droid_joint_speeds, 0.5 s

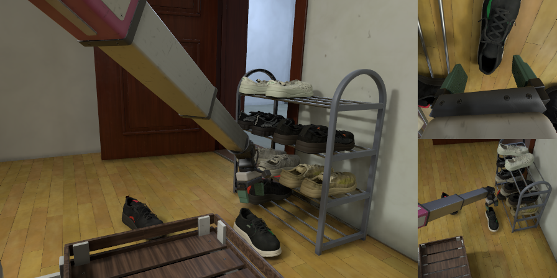R joints -38 60 311 312 -15 -65 115, 751 578 161, 9 -23 -97, -94 -34 0, 90. Camera 129 -319 640, 42 88 -23, 90 -43 1

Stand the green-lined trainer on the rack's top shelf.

[0.11, -0.08, -0.001, -0.001, 0.24, 0.09, 0.45, 0.00]
